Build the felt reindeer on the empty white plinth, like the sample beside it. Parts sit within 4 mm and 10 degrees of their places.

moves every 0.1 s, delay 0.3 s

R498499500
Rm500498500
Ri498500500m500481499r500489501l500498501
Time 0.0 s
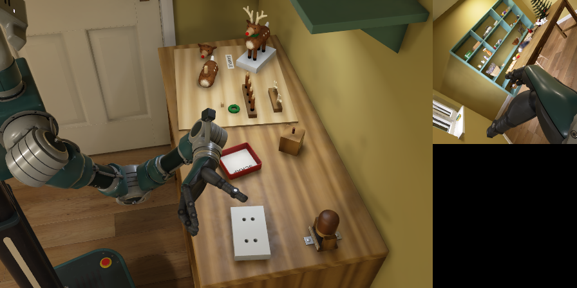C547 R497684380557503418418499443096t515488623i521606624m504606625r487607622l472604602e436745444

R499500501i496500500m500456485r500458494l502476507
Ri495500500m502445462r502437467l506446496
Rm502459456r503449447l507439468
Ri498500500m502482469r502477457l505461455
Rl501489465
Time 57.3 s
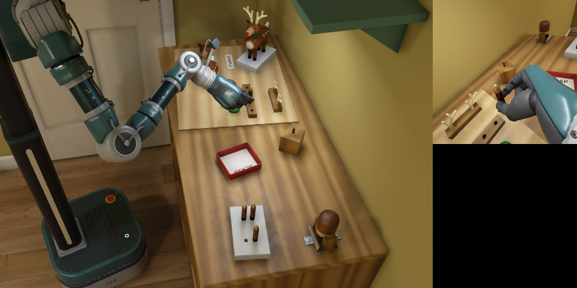C547 R521726512566565537551498414002t516534624i516557625m507545562r490543556l478542551e428711448

R487490448500508500500e480477464
R487489447500507499500e478475465
R487490447500507499500e475475467
R486491448499507500500e473476471
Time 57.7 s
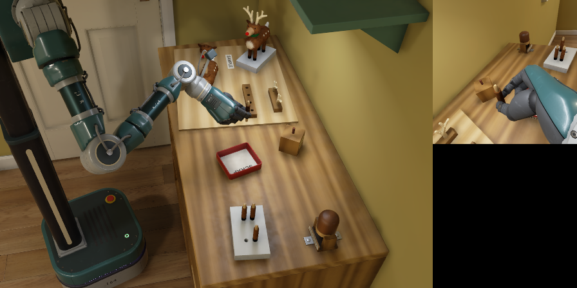C547 R517722490570565530541498409002t516534624i516557625m507545562r490543555l478542551e421703433

R486491448500507500500e470478476
R486493447500507500500e467483481
R487494447500507499500e464488485
R488496446499507500500e464492490
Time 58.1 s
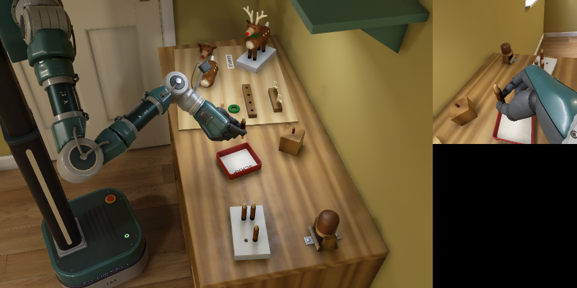C547 R512719468572565524533498405002t516534624i516557625m507545562r490543555l478542551e410693421

R490498446499507500500e466494493
R492502446500506500500e469495496
R495506446500506499500e474496497
R498510446500506499500e481498499
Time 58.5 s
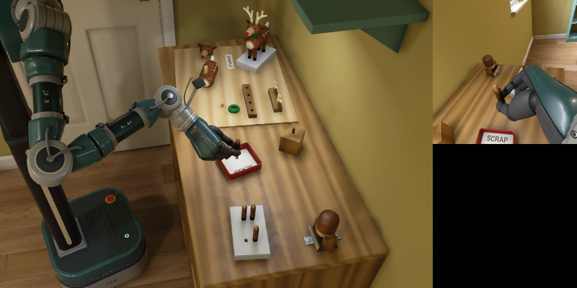C547 R508717446574565517524498403002t516534624i516557625m507545562r490543555l478542551e396689416

R503515448500505500500e490500500
R508521452500504500500e499501501
R511527457500504500500e507503502
R513529464500504499500e512506503
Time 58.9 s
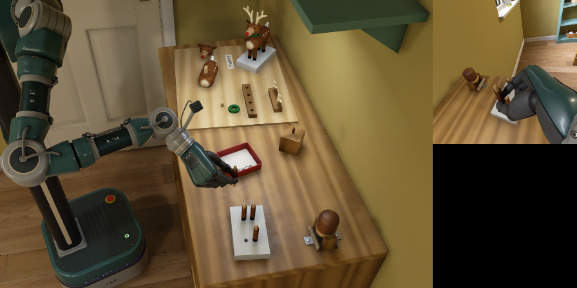C547 R507720424576564512516499401002t516534624i516557625m507545562r490543555l478542551e388688415

R514528473500504500500e516508504
R511525483e515509505
R508520491e512508505
R503515496500501500500e507506504
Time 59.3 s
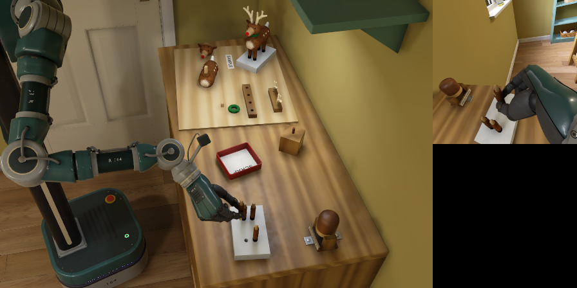C547 R512731407576564508511499401002t516534624i516557625m507545562r490543555l478542551e391690416

hold
hold
hold
hold
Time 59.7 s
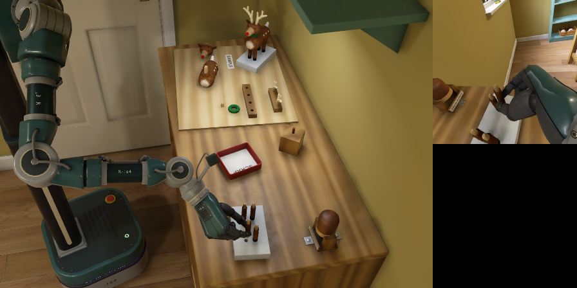C547 R515738403576564507509499400002t516534624i516557625m507545562r490543555l478542551e394693418

hold
R500499501
hold
R500499501
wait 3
R499501502498500499500
R498503503495501499500
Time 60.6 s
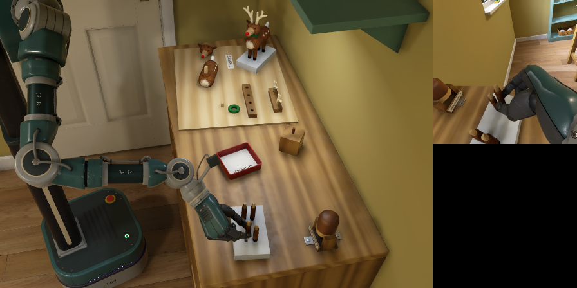C547 R515738403576564507509499400002t516534624i516557625m507545562r490543555l478542551e394693418

R497505503492501499500
R497505503493501499500
R498506502
R499506501
R500506501
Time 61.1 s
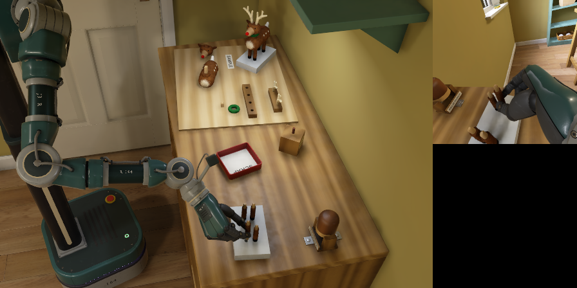C547 R515740403577564501508492401002t516534624i516557625m507545562r490543555l478542551e394696420

R500505501
R499506501
R499506501e502500500
R499506501
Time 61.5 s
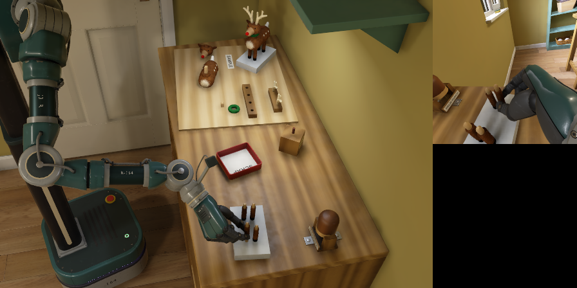C547 R515742403578563500508490401002t516534624i516557625m507545562r490543555l478542551e394698421

R500505500
R499505500
hold
R499502501
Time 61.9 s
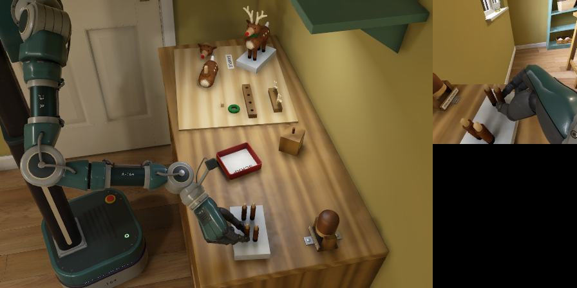C547 R515745403578563500508491401002t516534624i516557625m507545562r490543555l478542551e395699422

hold
hold
Rt500506498i501495498
R499501501t499500500i500500501
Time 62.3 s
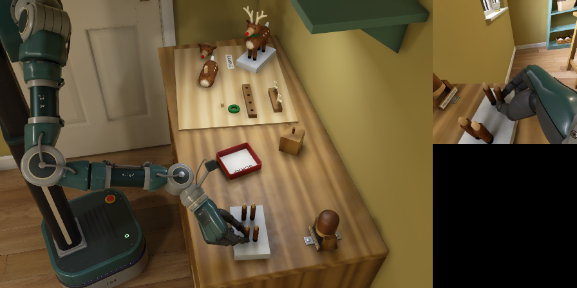C547 R515745403578563500508490401002t517534624i516557625m507545562r490543555l478542551e395699422

Rt500499500i500501500
Rt500498500i500501500
R500499501t500498500i500502499
Rt500497500i500503500
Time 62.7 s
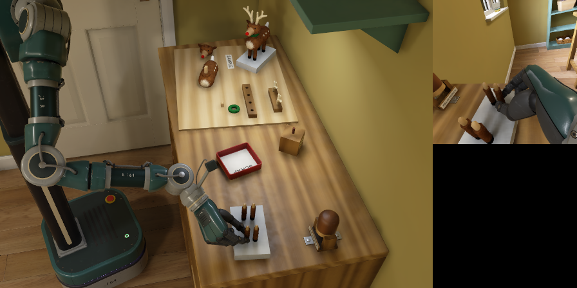C547 R514746403578563500508490401003t517534624i516559626m507545562r490543555l478542551e394699422

Rt499492500i499509500m500499504r500498504l501498502
Rt499491500i499511500l501497503
Rt499493500m500499508r500498507l501498505
Rm500500504r500500504
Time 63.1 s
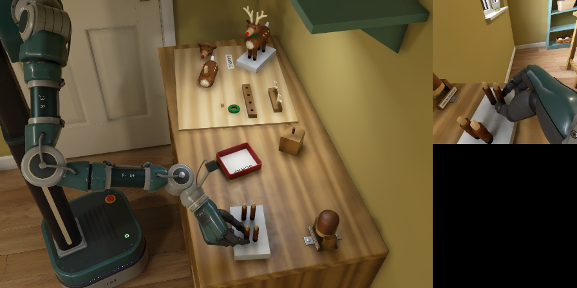C547 R515746403578563500508491401007t517531624i516561625m507545562r490543556l478542551e395699422

Rm500500506r500500504l500500503
R498498501m500500502
R490490501500499500500m500500502r500500502l500500502
R481481504m499500502r500500502
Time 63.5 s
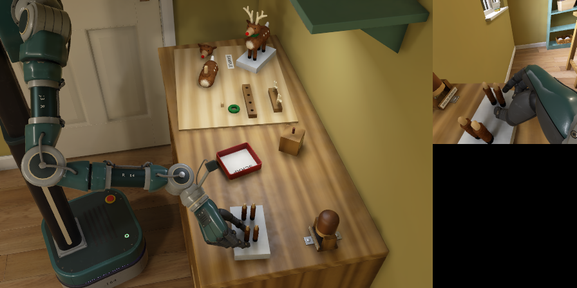C547 R515746403578563500508491401020t516523624i515571625m507544570r490541562l479539556e395699422

R474477517499497501500l500500502e476485490
R473479532499495503500m500500502r500499501e477487492
R478486545498494503500e484493496
R485493553498493503500m500500501e492500501
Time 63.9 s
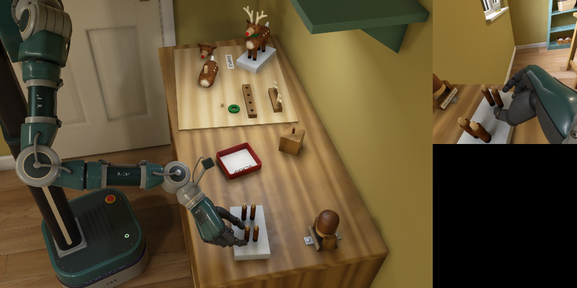C547 R510741404577563501509491401020t516522624i515572625m506544573r490541565l478539558e388696420

R491497557498492503500e500503502
R493498558497492504500e505504502
R494498558497491504500e509505502
R494498558497490504500e512505503
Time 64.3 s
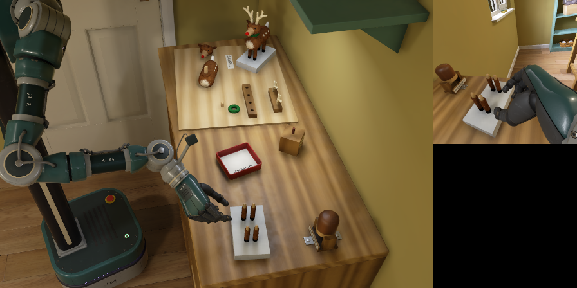C547 R501736423574567506518489402020t516522624i515572625m506544574r490540566l478539559e383694419

R494498558497490504500e515506503
R495497558496489504500e519507504
R495497558495489504500e521508505
R495496558495488504500e523509508
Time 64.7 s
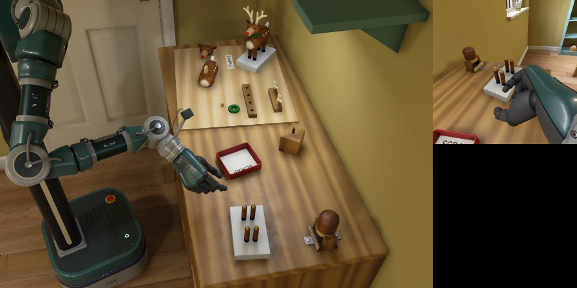C547 R498736446569571512531486406020t516522624i515572625m506543574r490540566l478539559e388697421

R495496558495488504500e524511510
R495496557495487504500e525513513
R494496557495487505500e526514516
R494495558495487505500e526516520
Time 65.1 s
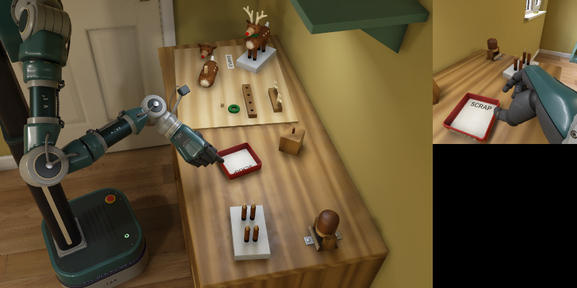C547 R496734469563576517545482413020t516522624i515572625m506543574r490540566l478539559e397701424

R494494558495487504500e526517524
R494493558494487504500e525518528
R493493558494486504500e525518531
R493493558494486504500e524518534
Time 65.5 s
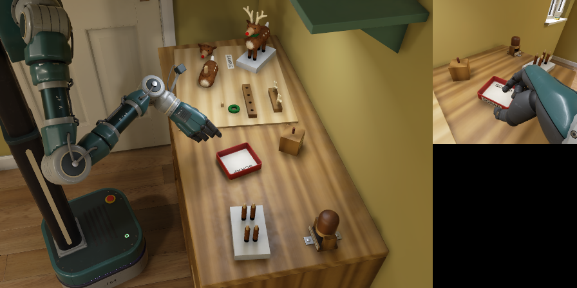C547 R493733492555581521561479424020t516522624i515572625m506543574r490540566l478539559e408708433

R492493557493486504500e524517537
R492492557493487504500e524514540
R492492557493487503500e523512542
R492491558494487503500e522510544
